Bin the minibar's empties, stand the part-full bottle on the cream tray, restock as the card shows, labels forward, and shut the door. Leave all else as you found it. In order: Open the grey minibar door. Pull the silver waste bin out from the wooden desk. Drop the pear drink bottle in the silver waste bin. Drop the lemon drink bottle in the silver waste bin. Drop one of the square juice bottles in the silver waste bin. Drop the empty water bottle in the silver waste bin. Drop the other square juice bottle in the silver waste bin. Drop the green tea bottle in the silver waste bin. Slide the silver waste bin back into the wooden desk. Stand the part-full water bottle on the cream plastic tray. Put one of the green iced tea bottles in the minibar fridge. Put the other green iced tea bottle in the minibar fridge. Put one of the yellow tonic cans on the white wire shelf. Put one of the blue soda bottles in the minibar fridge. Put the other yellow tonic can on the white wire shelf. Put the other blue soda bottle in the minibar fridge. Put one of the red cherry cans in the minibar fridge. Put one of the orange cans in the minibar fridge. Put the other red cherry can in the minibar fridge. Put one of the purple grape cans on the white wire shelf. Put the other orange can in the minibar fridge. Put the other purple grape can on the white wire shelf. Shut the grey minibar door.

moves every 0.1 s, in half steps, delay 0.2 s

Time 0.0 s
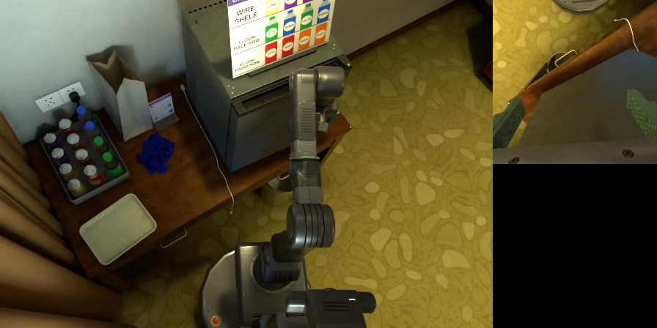C567 R570780396500600500400500493110e556736305

hold
R500496500
R500486500e500486500
R500472498e500470500
R500460498e500460498
R500450498e500458500
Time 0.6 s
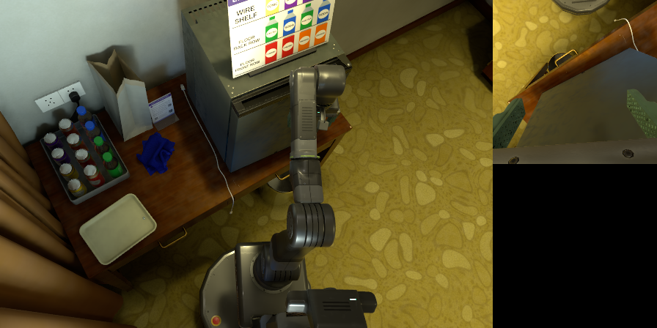C567 R570777396500600500400500493110e556733305

R500446500e500458502
R500454500e500458502
R498460498e500458500
R498460498e500458498
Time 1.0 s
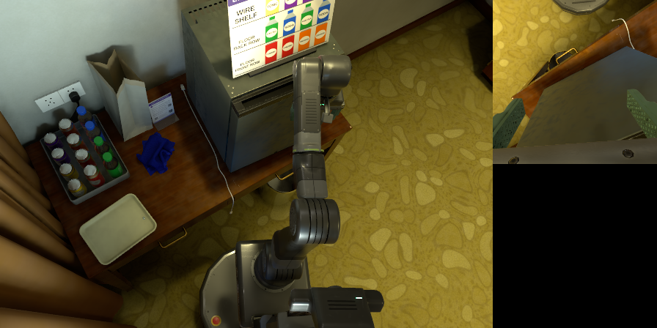C567 R570766396500600500400500493110e556723306

R500456498e500458500
R500458500e500458500
R500458500e500458500
R500460498e500458500
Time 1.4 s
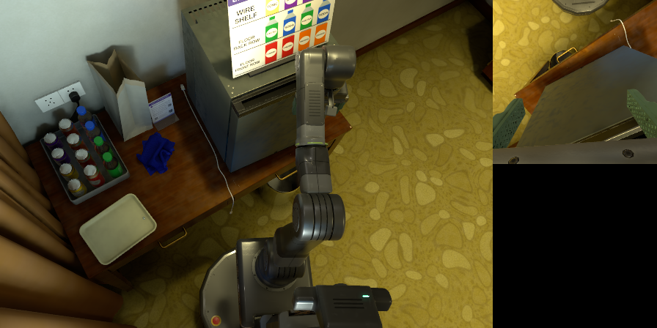C567 R570757396500600500400500493110e556714306

R500458498e500458500
R500458498e500458500
R500466500e500458498
R500480500e500466498
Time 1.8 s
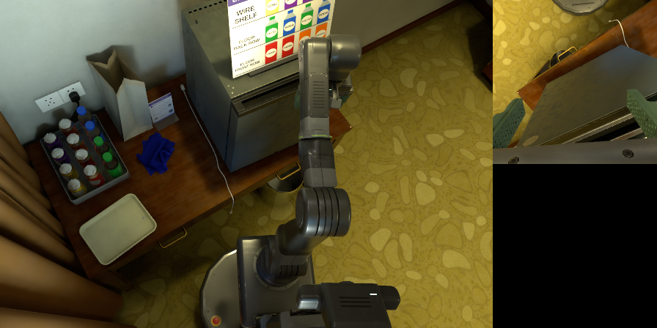C567 R570748396500600500400500493110e556705306

hold
hold
hold
hold
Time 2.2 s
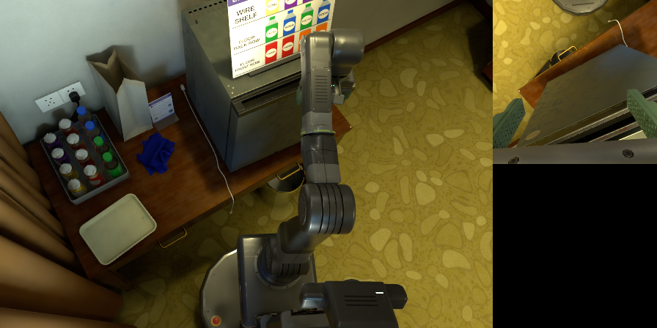C567 R570746396500600500400500493110e556701305

hold
E504501
E524506
E555515
E586523
E603528
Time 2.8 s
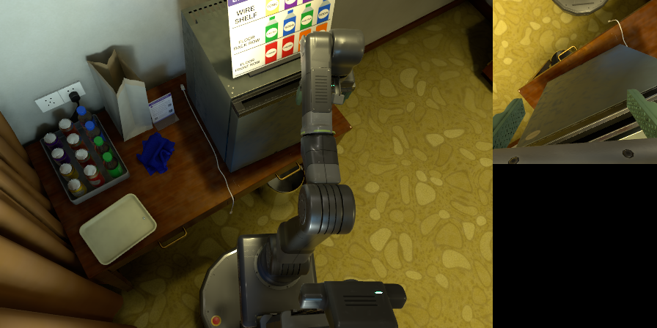C567 R570746396500600500400500493110e556701305

E600527
E577521
hold
hold
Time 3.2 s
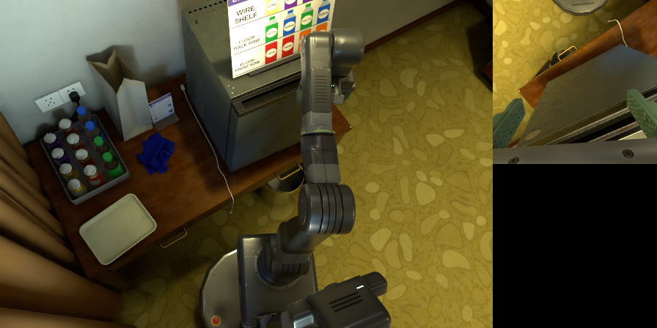C567 R570746396500600500400500493110e556701305

hold
hold
hold
hold
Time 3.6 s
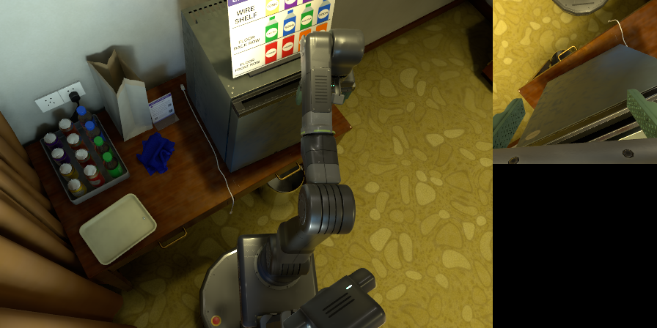C567 R570746396500600500400500493110e556701305

hold
E496501
E481504
E457509
E429515
E401521
E377526
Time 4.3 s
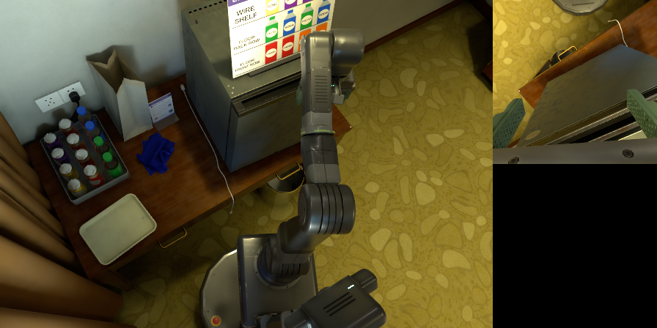C567 R570746396500600500400500493110e556701305

E356530
E341533
E331536
E328536
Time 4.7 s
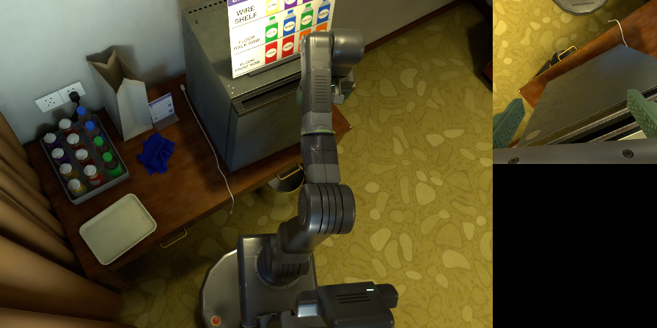C567 R570746396500600500400500493110e556701305

E331536
E341534
E356530
E377526
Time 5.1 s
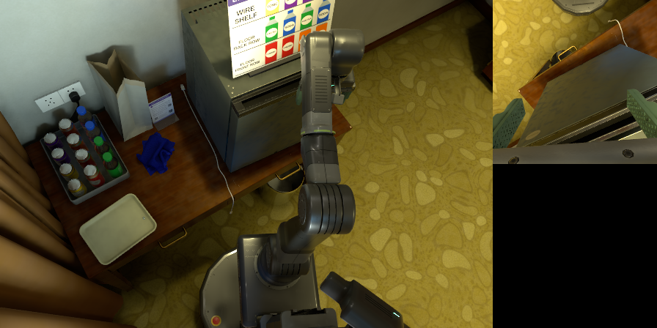C567 R570746396500600500400500493110e556701305

E402521
E431515
hold
hold
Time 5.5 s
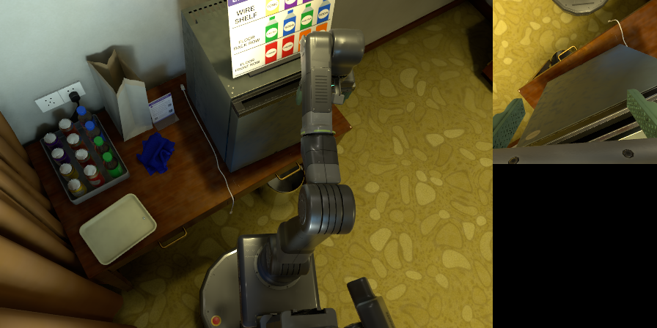C567 R570746396500600500400500493110e556701305

hold
hold
hold
hold
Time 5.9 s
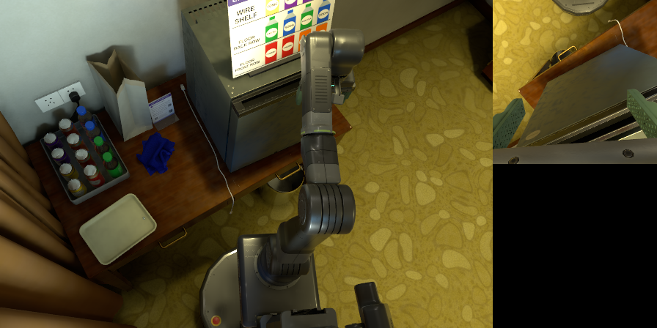C567 R570746396500600500400500493110e556701305

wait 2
B498493500
B495483500
B492471500
B490460499
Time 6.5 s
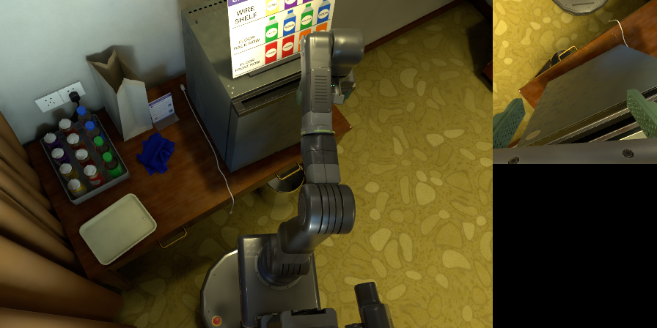C567 R572746395500600500400500493110e559701305

B487451499
B485445499
B484441499
B483438499
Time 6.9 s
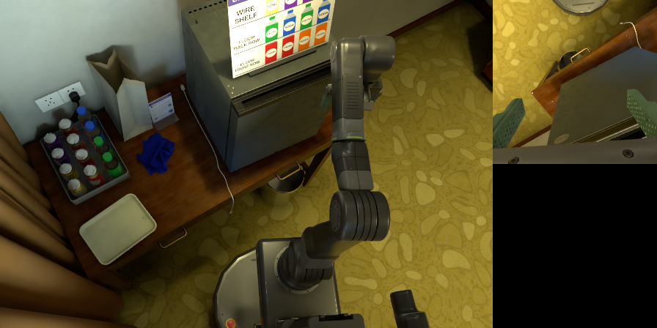C567 R594746391500600500400500494110e579701301

B483437499
B484438499
B485442499
B486449499
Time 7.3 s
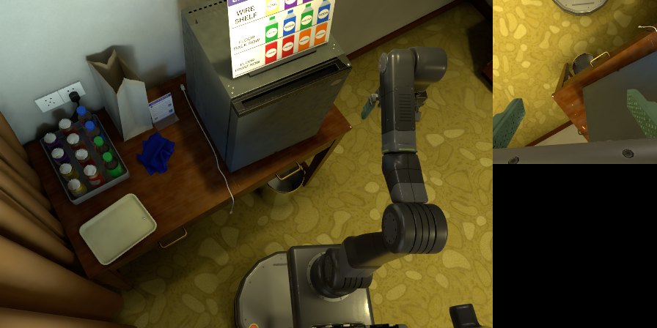C567 R622746385500600500400500494110e607701295

B488457499
B491465499
B493475500
B496487500
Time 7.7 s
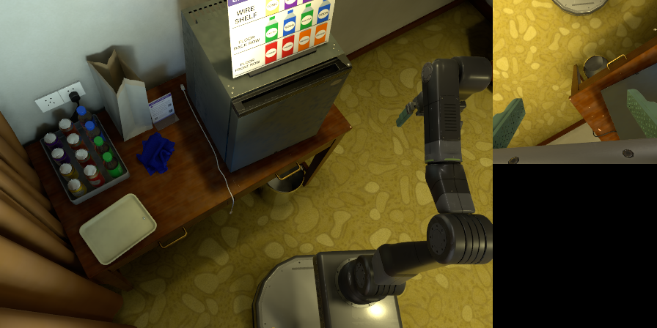C567 R642746381500600500400500494110e627701291

hold
hold
hold
hold
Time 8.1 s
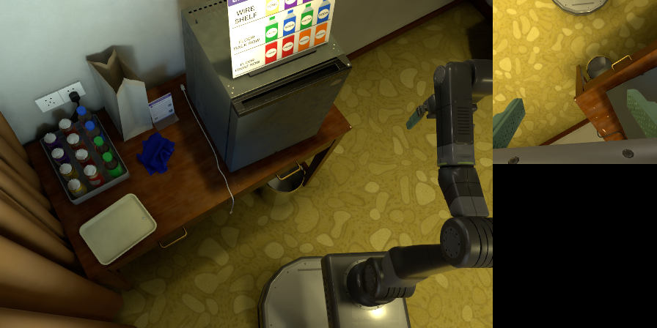C567 R645746381500600500400500494110e630701290

hold
hold
hold
E501500
E511497
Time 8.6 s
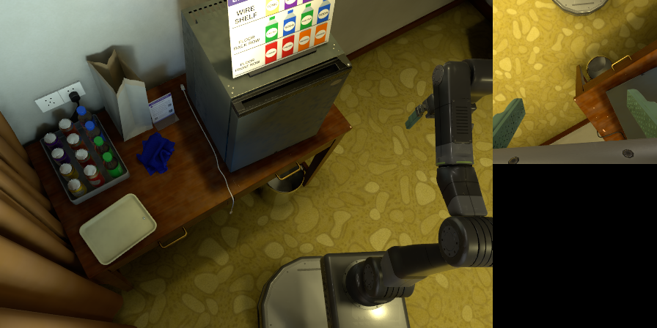C567 R645746381500600500400500494110e630701290

E531493
E558488
E586482
E612477
E634472
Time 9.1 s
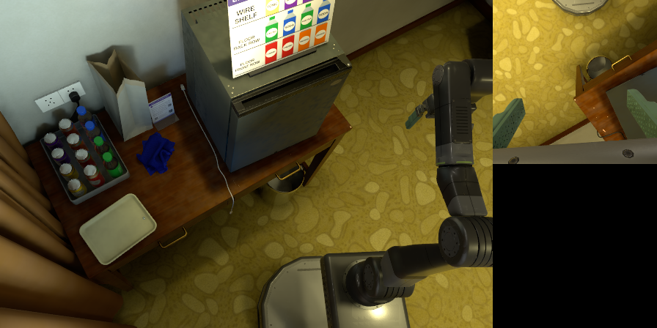C567 R645746381500600500400500494110e630701290

E652469
E665466
E671465
E672465
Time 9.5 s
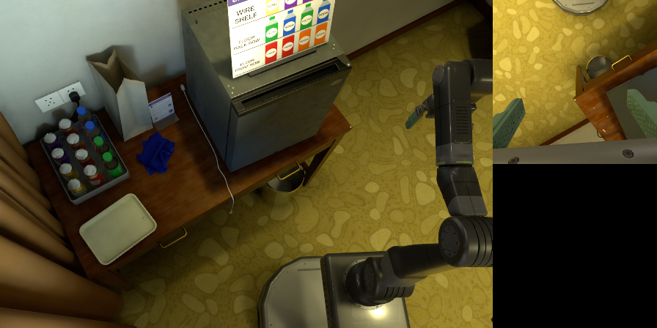C567 R645746381500600500400500494110e630701290

E666466
E655468
E638471
E616476
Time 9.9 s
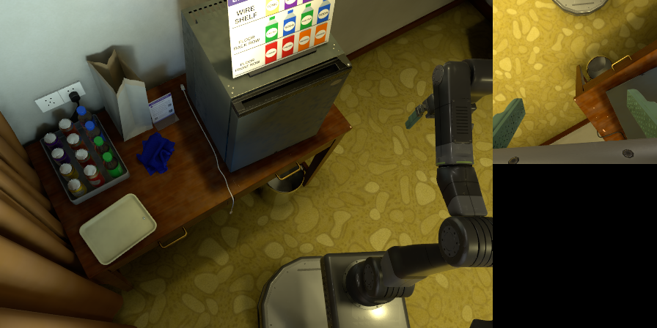C567 R645746381500600500400500494110e630701290

E591482
E562488
hold
hold
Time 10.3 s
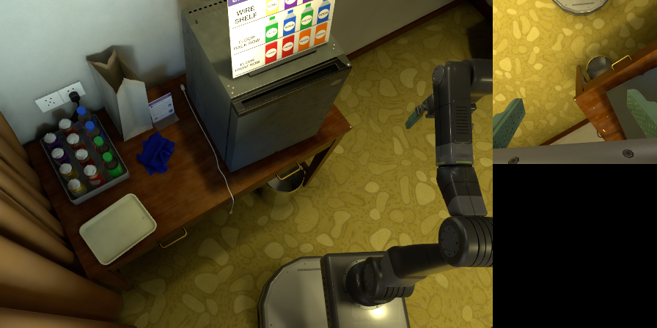C567 R645746381500600500400500494110e630701290

hold
hold
hold
hold
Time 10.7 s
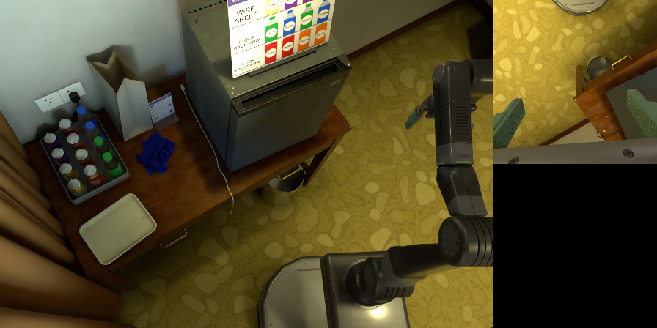C567 R645746381500600500400500494110e630701290

hold
R472508498500514500460
R442520496498532499460
R410530493497548500460
R389536491497560500500
R378538493499564502500
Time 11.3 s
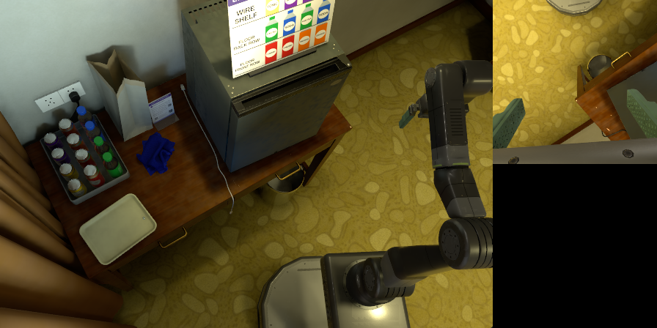C567 R637749380501600499401501510110e630701289

R373536496498562503460
R371532502499556504460
R370526511500550503460
R370518519502540501460
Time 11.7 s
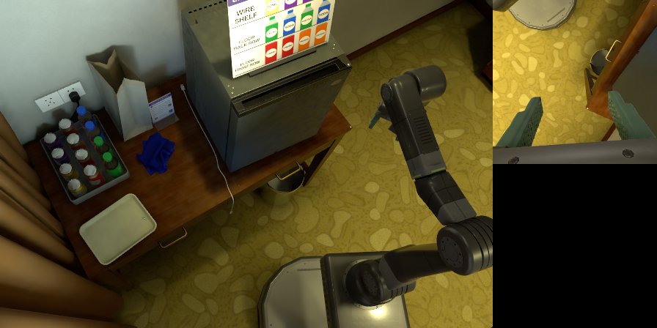C567 R611757379499600498416501554070e629701291

R370510526502532501460
R371504531500526500478
R373502535499520502500
R372500537499518504500
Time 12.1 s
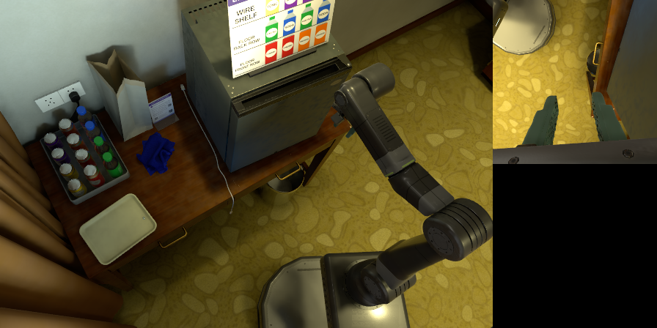C567 R582760384499600499434500575024e619702302

R372498537498516506500
R373496538496514509500
R372496540494512513500
R379496537492512514500
